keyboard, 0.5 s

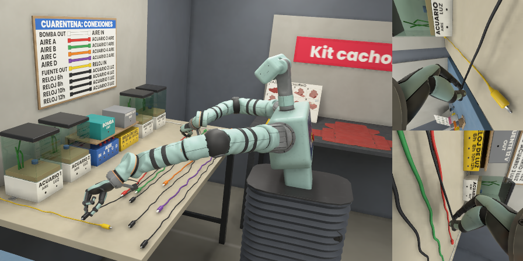R -5 625 1865, 17 73 66, -96 -1 27, 0, tips 13 32 104, 14 48 106, 5 37 55. L -303 623 1025, -18 73 -66, 97 0 -26, 0, tips 13 -32 104, 13 -47 105, 5 -38 53. Base. Camera 1501, 2 30 95, 100 -7 0

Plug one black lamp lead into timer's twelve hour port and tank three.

R> d38 r75 s21 i1 e3 l1 thumb 1 4 -2 index 2 -4 -2 L> d48 r74 s8 k1 e3 j1 thumb 1 -4 -2 index 1 4 -2
